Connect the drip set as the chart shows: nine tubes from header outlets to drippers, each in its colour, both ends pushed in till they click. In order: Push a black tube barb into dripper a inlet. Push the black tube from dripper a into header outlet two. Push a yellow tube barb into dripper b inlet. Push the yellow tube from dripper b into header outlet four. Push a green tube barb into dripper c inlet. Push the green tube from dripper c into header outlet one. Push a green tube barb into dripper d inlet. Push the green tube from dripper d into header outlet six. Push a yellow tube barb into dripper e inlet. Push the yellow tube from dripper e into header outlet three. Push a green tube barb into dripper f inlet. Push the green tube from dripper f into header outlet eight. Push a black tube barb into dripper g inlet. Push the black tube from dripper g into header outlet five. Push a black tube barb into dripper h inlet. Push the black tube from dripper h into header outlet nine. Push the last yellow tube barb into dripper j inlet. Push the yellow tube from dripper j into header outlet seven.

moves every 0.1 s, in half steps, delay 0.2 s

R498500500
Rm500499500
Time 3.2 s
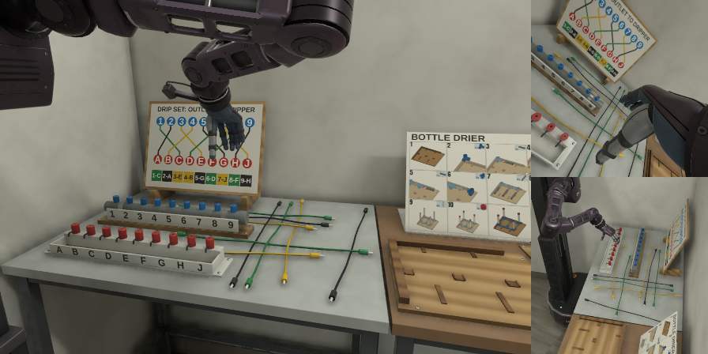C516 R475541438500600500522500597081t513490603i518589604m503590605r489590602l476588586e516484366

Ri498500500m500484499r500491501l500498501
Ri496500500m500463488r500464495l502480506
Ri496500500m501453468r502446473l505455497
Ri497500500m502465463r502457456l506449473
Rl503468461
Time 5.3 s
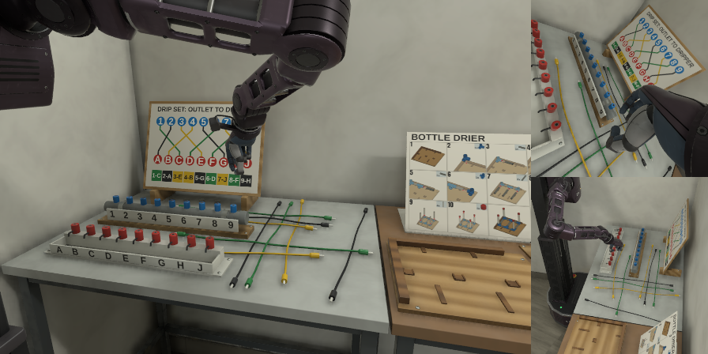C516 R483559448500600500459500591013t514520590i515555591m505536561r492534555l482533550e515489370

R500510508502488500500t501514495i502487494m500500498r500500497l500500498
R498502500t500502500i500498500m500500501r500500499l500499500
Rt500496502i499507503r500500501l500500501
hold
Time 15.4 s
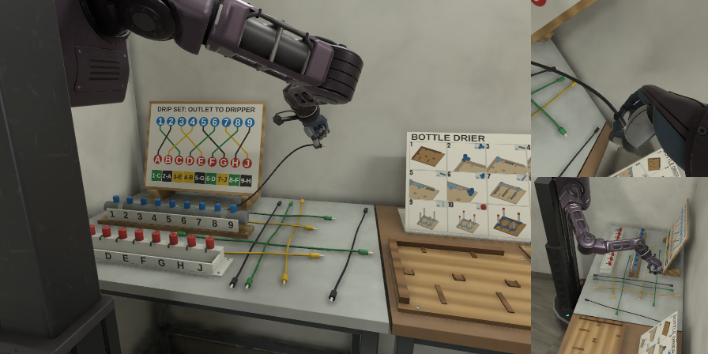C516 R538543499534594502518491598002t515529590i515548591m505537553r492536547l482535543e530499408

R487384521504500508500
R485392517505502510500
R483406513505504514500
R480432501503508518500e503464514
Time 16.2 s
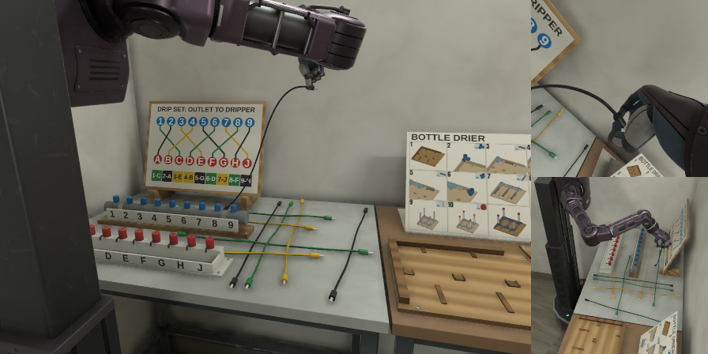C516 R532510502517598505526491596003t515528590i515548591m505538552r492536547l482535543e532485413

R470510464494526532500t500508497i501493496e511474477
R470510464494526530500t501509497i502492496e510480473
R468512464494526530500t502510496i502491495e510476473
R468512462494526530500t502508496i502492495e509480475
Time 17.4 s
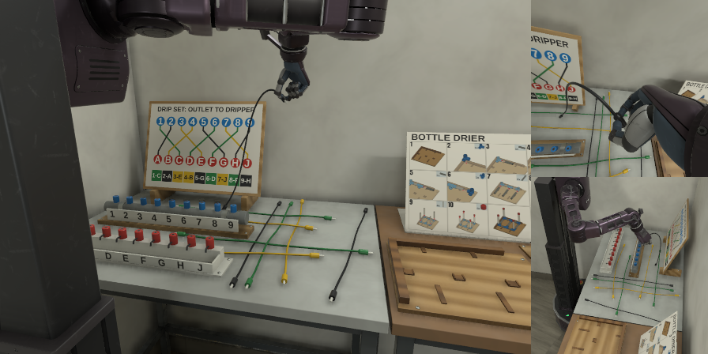C516 R507518481451587502560532573003t515528590i516549591m505538552r492536547l482535543e537478398

R411520487506494540500t501509496i502492495
R411522487508492540500t501510495i502490494
R409522486508492540500t501511495i502489494
R411522485508494540500t501512494i502488493
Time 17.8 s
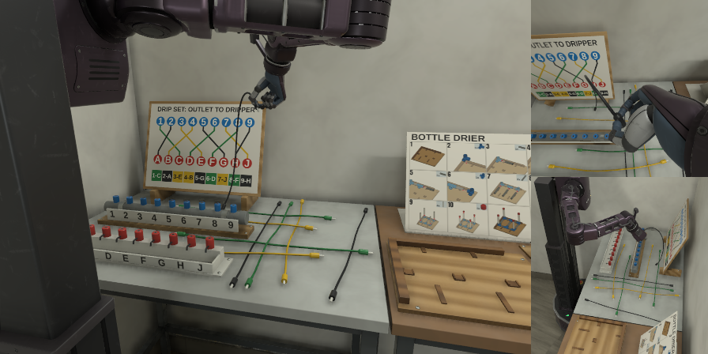C516 R488522478429570503547544577003t515528590i516548591m505538552r492536547l482535543e537482397

R415520487508494538500
R445512493505496524500t502512494
R476504497503498510500
Rt502510496i500490494
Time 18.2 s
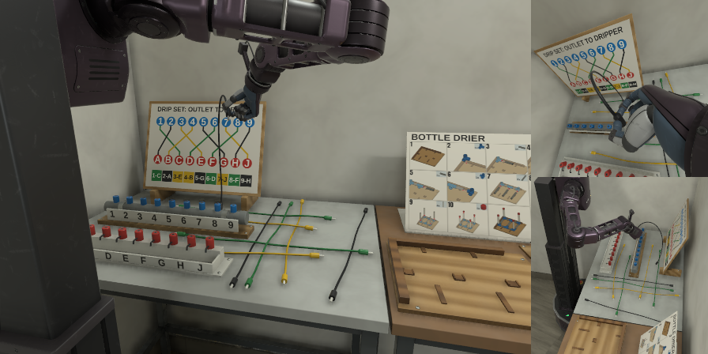C516 R470526475412548503530550581002t515529590i517548591m505538552r492536547l482535543e536487397

Rt502505498i500493496
R496502498t501504499i500495497
R466514494506494506500
R427530484515486513500t500505498
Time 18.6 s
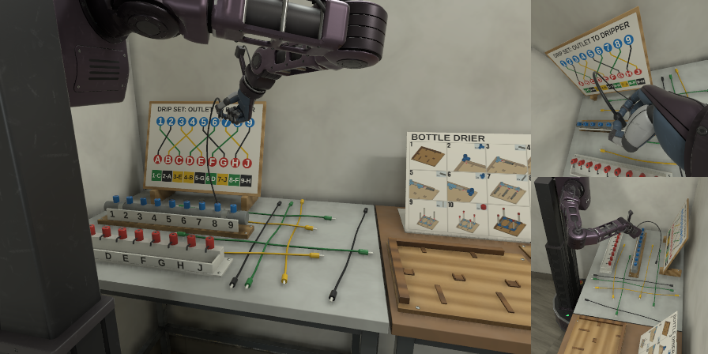C516 R470526475412547503529550582003t516528590i515548591m505538552r492536547l482535543e536488397

R403540480521480517500
R398542478521480517500t500506497
R398544476521480517500
R398544476521480517500t500507497i501493496
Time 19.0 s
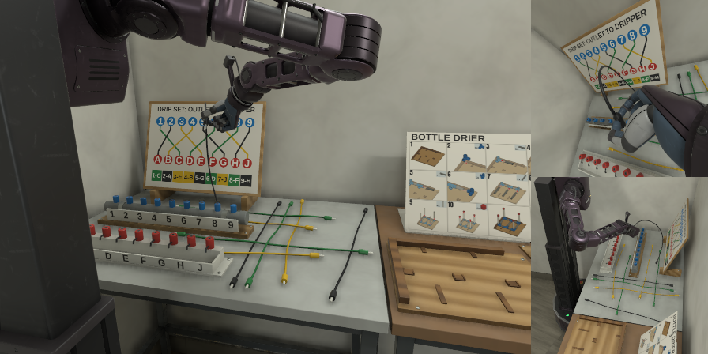C516 R455532472408539498516543589003t516528590i515548591m505538552r492536547l482535543e533497402

R398542478521480517500t501509496i502492495e462568530
R398542478521480515500t500507497i501493496e456568531
R401546480519482511500t501508497i502492496e450572527
R403548480517484509500t501510496i502491495e443572524
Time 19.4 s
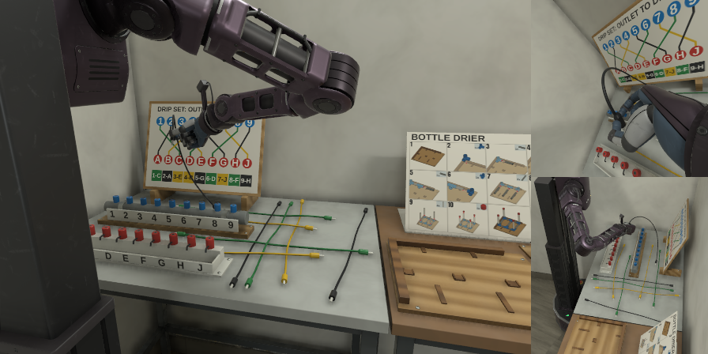C516 R434540467405529489498530595003t516528590i516548591m505538552r492536547l482535543e525511408

R403552482516486503500t500511495i502489494e435572518
R407554484514488497500t501512494i502488492e431568514
R407556484514488495500
R409556486514490493500
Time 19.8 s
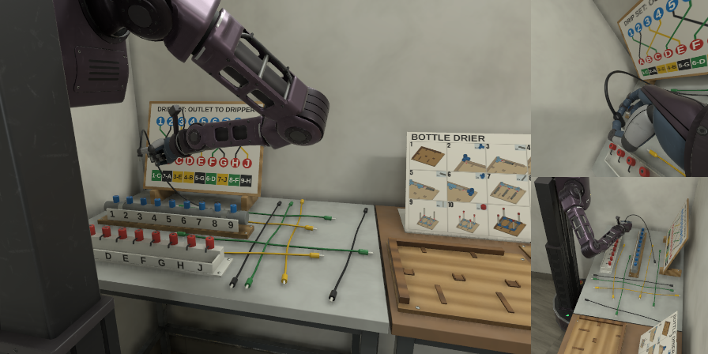C516 R414551463405526481486517597002t515529590i518548591m505538552r492536547l482535543e512526413

R407558486513490491500i503488493
R407558486513490491500
R411558487511490491500
R417558489511490491500
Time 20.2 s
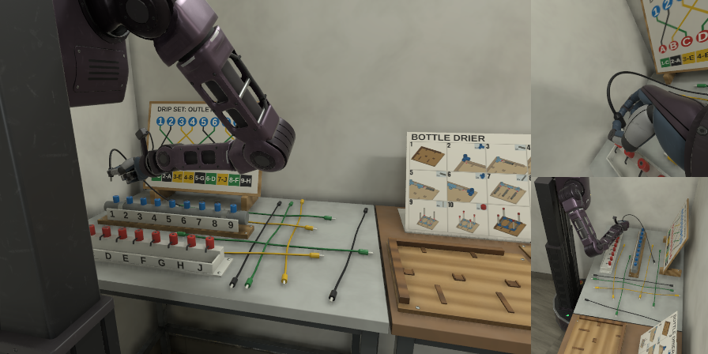C516 R395563460408532476478509597002t516529590i515548591m505538552r492536547l482535543e495537415

R428560496511492489500
R438560502509494487500
R448554505509494485500
R456544509509494485500
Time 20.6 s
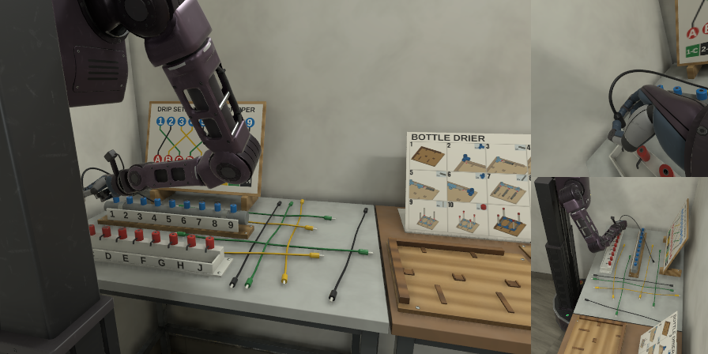C516 R379575458412540473472502596002t516529590i515548591m505538552r492536547l482535543e480542419

R472532506505496490500
R488522503502500494500
R498514500t500511495i502489493
R502508500t500506497i502493496
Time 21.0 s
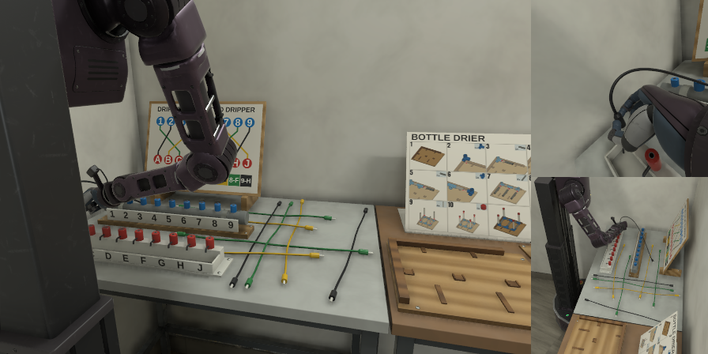C516 R371584459417548472469500595002t516529590i515548591m505538552r492536547l482535543e472542422

R500504500t499504498i500495497
hold
Rt501505498
hold
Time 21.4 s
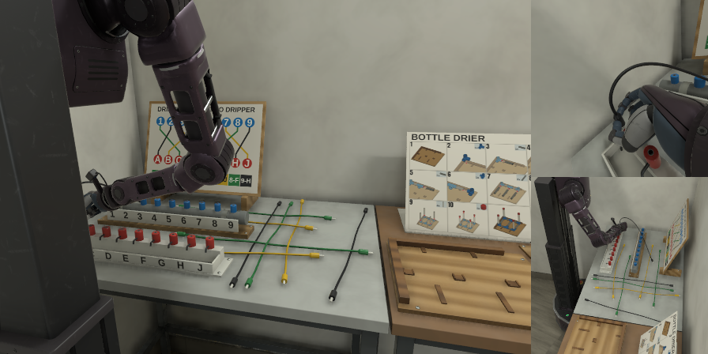C516 R371586459417548473469501595003t515528590i515548591m505538552r492536547l482535543e471542422

hold
hold
hold
hold
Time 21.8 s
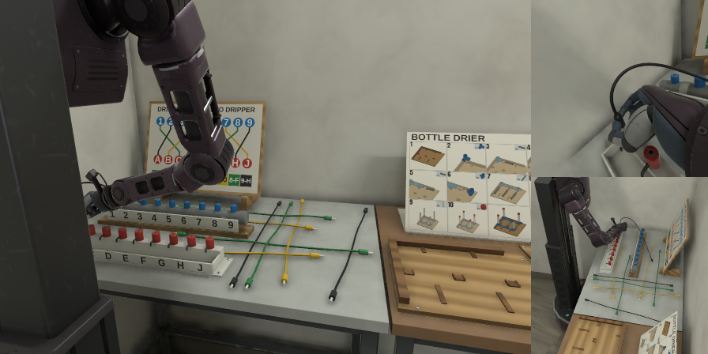C516 R371586459417548473469501595003t515528590i515548591m505538552r492536547l482535543e471542422

R498508504506500506500
R498514506511500509500
R500514506508500507500
R500514502
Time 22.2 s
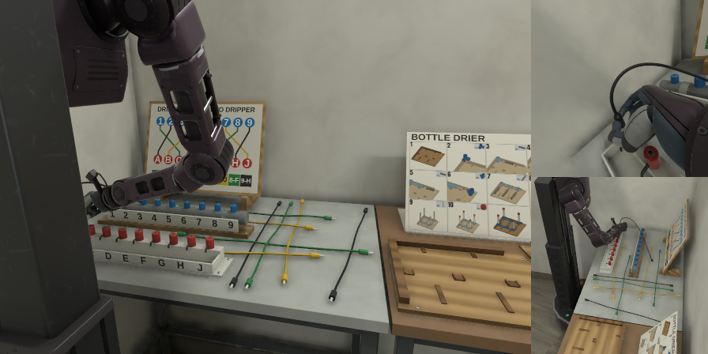C516 R371587460415547475469496595003t515528590i515548591m505538552r492536547l482535543e470542422

R498514500
R498514500t500505498
R500512500
R500512498t500506498i501494497
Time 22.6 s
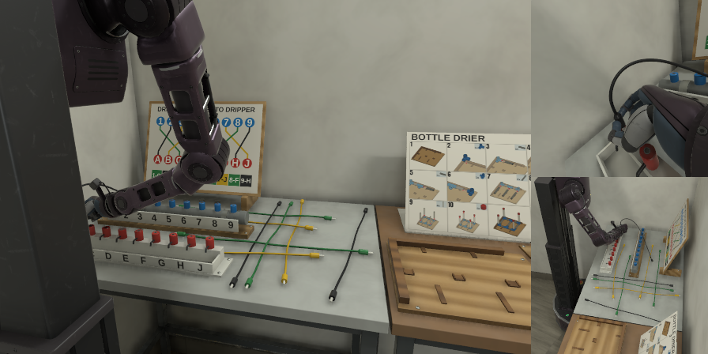C516 R371590461414545475469494595003t516528590i515548591m505538552r492536547l482535543e468542423

R500510496t499507498i501493497
Rt500509497i502492496
Rt500510496i502490495
Rt500511495i502489494
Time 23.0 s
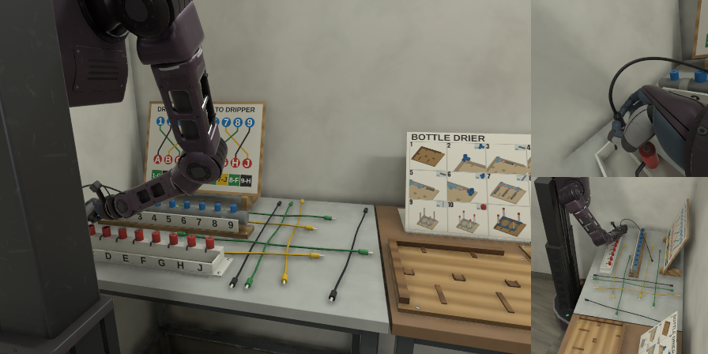C516 R371591460414545475469494595003t516528590i516549591m505538552r492536547l482535543e468542423

Rt500512494i502488492
hold
Ri502488493
hold
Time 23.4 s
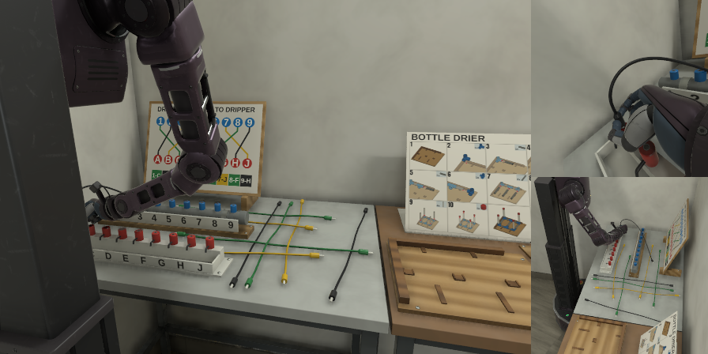C516 R371591460414545475469494595002t516529590i515549591m505538552r492536547l482535543e468542423

hold
R502506496t501517490i503483488m500499501
R502508496t502519489i503482487
R502510496t502520489i503481487
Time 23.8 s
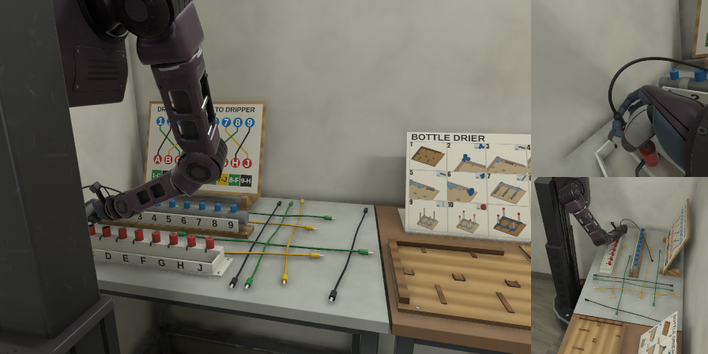C516 R371591460414545475469494595002t516529590i517549591m505538552r492536547l482535543e468542423

R504514496t502519489i504481486
R504516496
R504516496i504480485
R504518498
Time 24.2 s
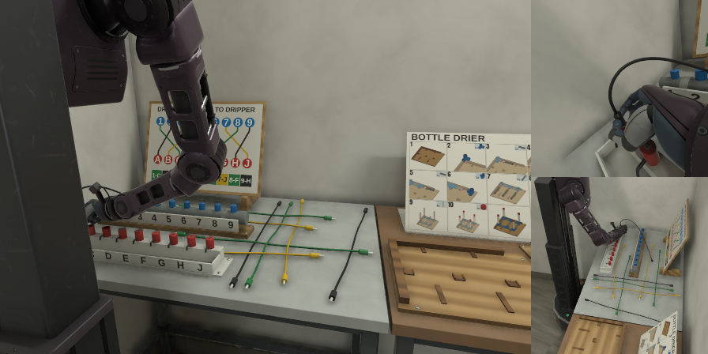C516 R371591460414545475469493595001t516530589i516549591m505537553r492536547l482535543e468542423

R504520498
R504520500
hold
hold
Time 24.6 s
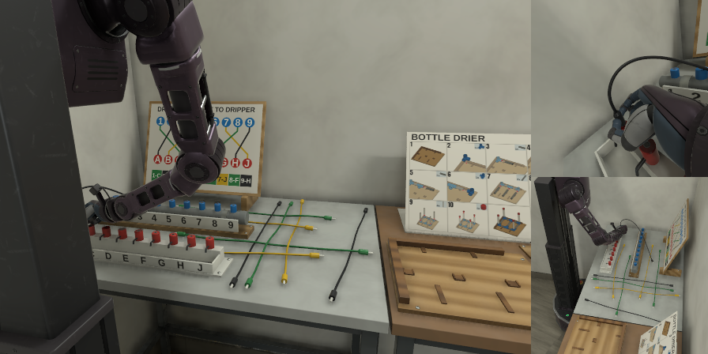C516 R371593460414545475469493595001t517530589i516549591m505537553r492536547l482535543e467542423

hold
hold
R502512498
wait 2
R500504496
R500498494
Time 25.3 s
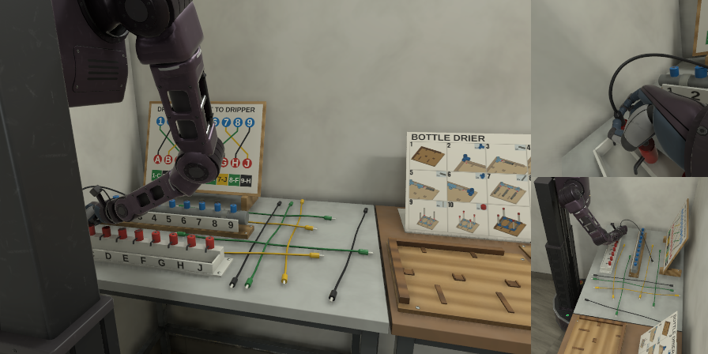C516 R371593460414545475469494595001t517530589i516549591m505537553r492536547l482535543e466542424

R500496494
hold
hold
hold
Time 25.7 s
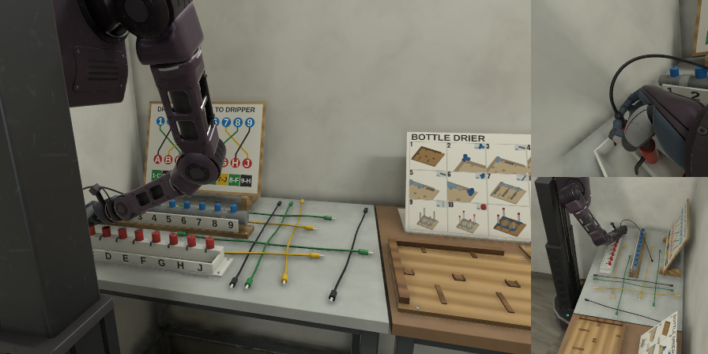C516 R371592460415546475469494595000t515530589i516549591m505537553r492536547l482535543e467542423

Rt501509495i502488493
Rt501500500i500499500
Rt500498500i500502500
Rt500496501i500504500
Rt499493501i499506499m500499502r500500501l500500501
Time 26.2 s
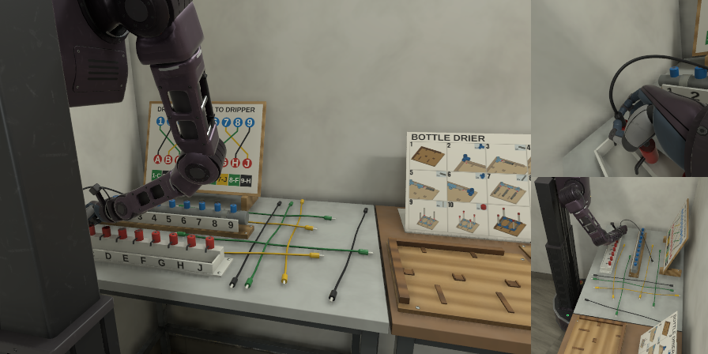C516 R371592460415546475469494595002t515529590i515550592m505537553r492536547l482535543e468542423

Ri499505499m500500505r500498505l500499503
Rt499497500m500499506r500499503l500499502
R498500500i500501500m500500505r500498505l500498504
Ri500499501m500500504r500499504l500500503
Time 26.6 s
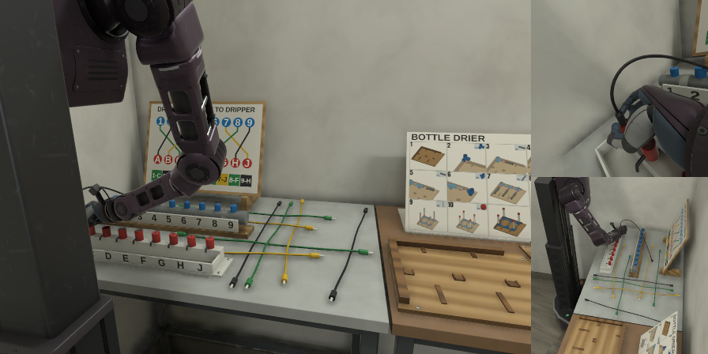C516 R371592459415546475469494595011t515523591i515557591m505537556r492535550l482534545e468542422

Rm500500503r500499504
Rl500500501
Rl500500501
Rl501499502
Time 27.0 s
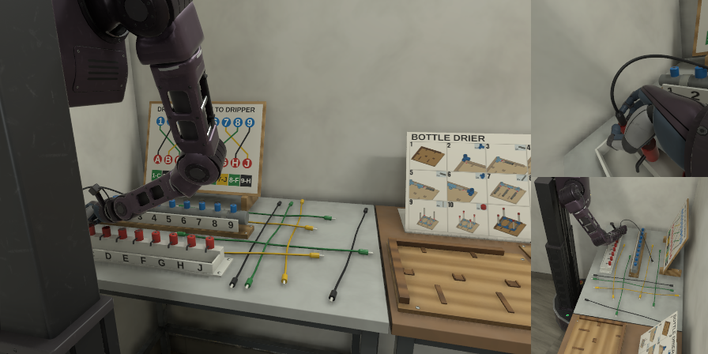C516 R371592459415546475469494595011t514523590i515556592m505536562r492534555l481534548e468542422

R510492499
R530480498
R548470491
R557464478500500498500
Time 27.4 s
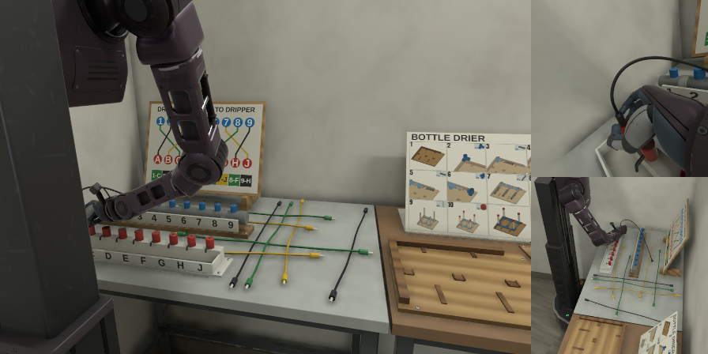C516 R375589459415546475469494595011t514523590i515556592m505536562r492534555l482533550e471542422

R567464476502502492500
R577466485501504484500
R586466505501508476500
R594468524502510468500
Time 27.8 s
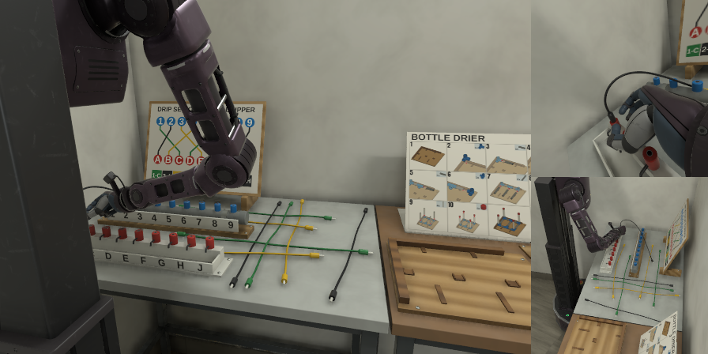C516 R388583456417551477471496596011t514523590i515556592m505536562r492534555l482533550e487542414

R598472536502510464500e566468496
R601474540502512464500e563460508
R601472542502512462500
R601472540502512462500
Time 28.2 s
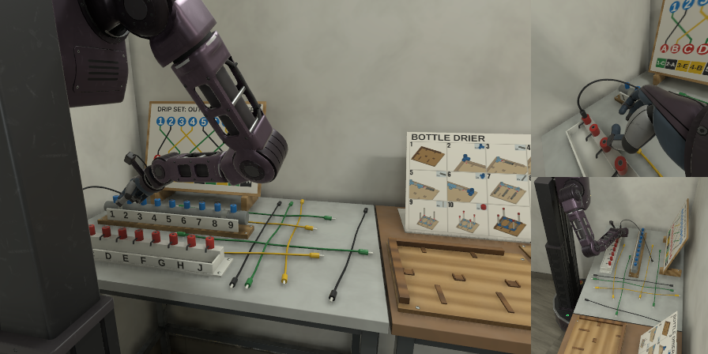C516 R409578462431570484478501598011t514523590i515556592m505536562r492534555l482533550e501536411

R601472540502512462500
R601474540502512462500
R601472540502512460500
R599474540500512460500
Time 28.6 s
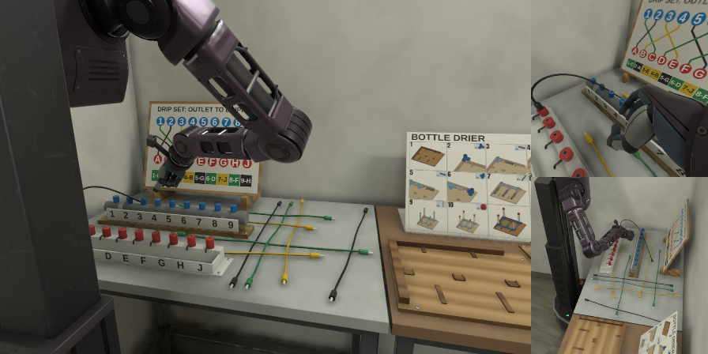C516 R432572471451587490488504599011t514523590i515556592m505536562r492534555l482533550e511526413

R599474540502512460500
R601474540502512460500e529452516
R601474540502512462500
R599474540502512462500
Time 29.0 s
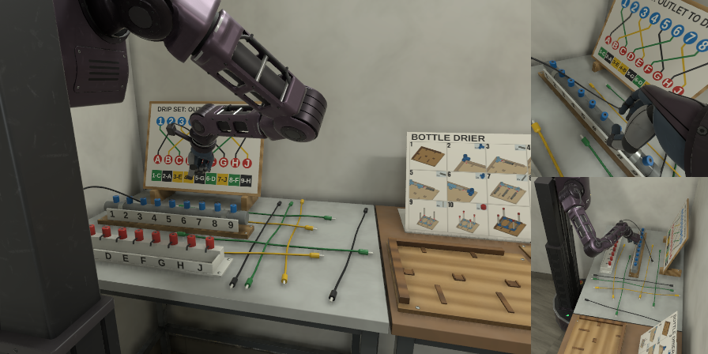C516 R457566480480598495499505600011t514523590i515556592m505536562r492534555l482533550e518517416

R599474540502512460500
R599474540502512460500
R599476540502512462500
R599476540502512462500e509470513
